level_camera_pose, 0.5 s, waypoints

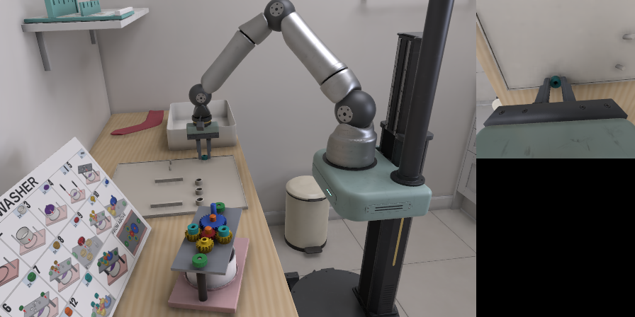R -137 549 1208, 0 100 0, -99 0 -12, 21. Base. Camera 1372, -1 42 91, 100 3 0
R466637552500600500401500488021 B500500500

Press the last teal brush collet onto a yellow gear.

R466624549500600500401500488000
